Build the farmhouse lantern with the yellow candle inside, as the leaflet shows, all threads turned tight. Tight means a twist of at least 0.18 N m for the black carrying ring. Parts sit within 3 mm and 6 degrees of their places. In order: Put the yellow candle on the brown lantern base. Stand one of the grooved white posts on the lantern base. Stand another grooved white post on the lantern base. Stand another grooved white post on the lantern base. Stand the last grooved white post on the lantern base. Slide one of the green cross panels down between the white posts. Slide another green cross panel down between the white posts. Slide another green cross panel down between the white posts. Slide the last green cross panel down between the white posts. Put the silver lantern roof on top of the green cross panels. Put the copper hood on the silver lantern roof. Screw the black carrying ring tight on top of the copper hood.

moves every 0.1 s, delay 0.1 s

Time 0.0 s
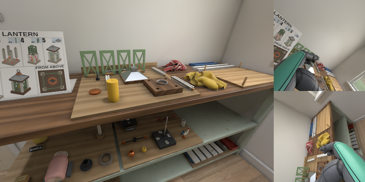C528 R564478294453508588581543540096t515488623i521606624m504606625r487607622l472604602e624510204 L424489294596498527527509404096t515512623i521394624m504394625r487393622l472396602e386574230 E498505

hold
R500498499 L500498499
R500494498e500494497 L500494498e500494498
R500489497e500488494 L500489498501500500500e501489496
R500484497501500500500e500481492 L500484497e502484494
R500481497e500477491 L500481497e503481494
R500477498e499472489 L500478498e503476493
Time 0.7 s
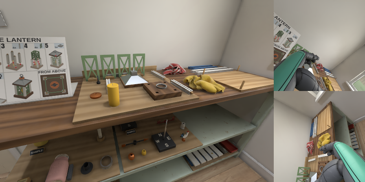C527 R564479296453508588581543540096t515488623i521606624m504606625r487607622l472604602e623511204 L424490295596498526526510404096t515512623i521394624m504394625r487393622l472396602e386575231 E498505

R501475499e498468488 L500475499e502473493
R500473499e497466487 L500473500e501471493
R500474499e498467488 L500474500e502472494
R500477500e499469490 L500477500e503475493
R500479500500500500500e499471491 L500479500e504477493
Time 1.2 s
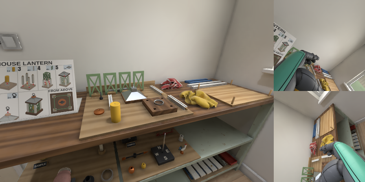C522 R563482303453507588581543540096t515488623i521606624m504606625r487607622l472604602e622511207 L424493303596498526527510404096t515512623i521394624m504394625r487393622l472396602e387577237 E498505

R500479500e499471491 L500479500e503477493
R500480500e499471491 L500480500e504478494
R500479500e499470491 L500479500e504477494
R500478500e498469491 L500478500e503476494
R500478500e498470492 L500478500e502476494
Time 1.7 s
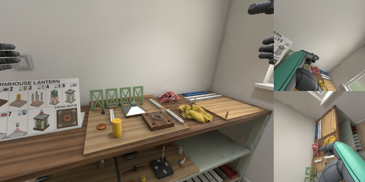C518 R563487311452507588581543540096t515488623i521606624m504606625r487607622l472604602e621511210 L423498310596498527527510404096t515512623i521394624m504394625r487393622l472396602e388581241 E498505

R500480500e498472493 L500480500e503477494
R500479500e498471493 L500479501e502477495
R500478501e498471493 L500479501e502477495
R500479501e498472494 L500479500e502477495
R500480500e498473494 L500480500e503478495
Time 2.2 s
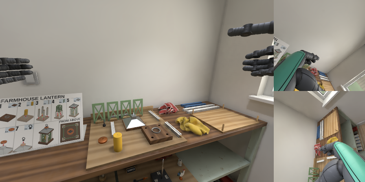C514 R562490319452507588581543540096t515488623i521606624m504606625r487607622l472604602e620511213 L423501318596498527527510404096t515512623i521394624m504394625r487393622l472396602e389583246 E498505

R501479500e498472493 L500479501e502477496
R500479500e498472494 L500479501e502477495
R500479501e498471495 L500479500e502476495
R500478501e498471495 L500479500e502476496
R500478501e498471495 L500478501e502476496
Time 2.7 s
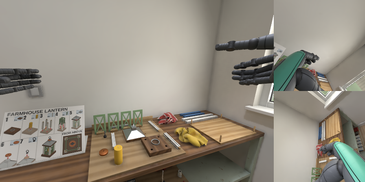C511 R562493325452507588581543540096t515488623i521606624m504606625r487607622l472604602e618510217 L423504324596498527527510404096t515512623i521394624m504394625r487393622l472396602e390585250 E498505

R500478500e497471496 L500478501e501475497
R500478500e498472496 L500478501e501476497
R500479501e498473497 L500479501e501477497
R500479501e498473497 L500479501e501477497
R500479501499500500500e498473497 L500479501e501477497
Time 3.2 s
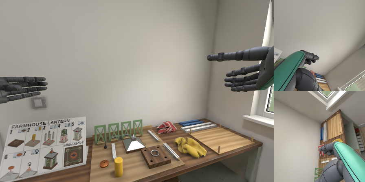C509 R562495331452507588581543540096t515488623i521606624m504606625r487607622l472604602e617508220 L422506330596498527527510404096t515512623i521394624m504394625r487393622l472396602e390586253 E498505

R500479501e498473497 L500479501e501477497
R500479501e498474498 L500480501499500500500e501477497
R500481500e499476498 L500482500e502479497
R500485500e501478498 L500485500e503482496
R500490501e500483499 L500489501e502486496
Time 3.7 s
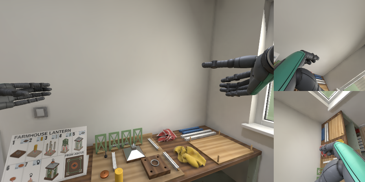C507 R562498335452508588581543540096t515488623i521606624m504606625r487607622l472604602e616506222 L422509334596498527527509404096t515512623i521394624m504394625r487393622l472396602e391586256 E498505

R500494501e500490500 L500493501e501491498
hold
hold
hold
hold
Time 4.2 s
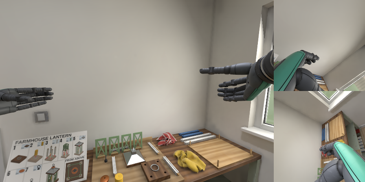C506 R562500337452508587581543540096t515488623i521606624m504606625r487607622l472604602e616508223 L422511336596498527527509404096t515512623i521394624m504394625r487393622l472396602e391588256 E498505

hold
B500499501
B503495504
B507489511
B513481518
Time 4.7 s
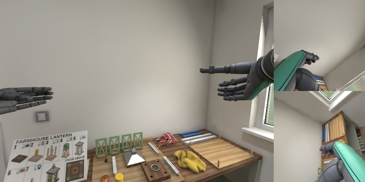C506 R562499337452508588581543540096t515488623i521606624m504606625r487607622l472604602e617508224 L422510336596498527527509404096t515512623i521394624m504394625r487393622l472396602e392588257 E498505

B517473525
B522466531
B526460537
B531455543
B534450548
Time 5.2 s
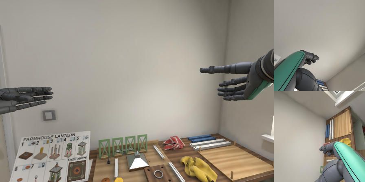C506 R562499337452508588581543540096t515488623i521606624m504606625r487607622l472604602e614508221 L422510335596498527527509404096t515512623i521394624m504394625r487393622l472396602e389588256 E498505

B537447552
B539443554
B541441557
B542439559
B543439559
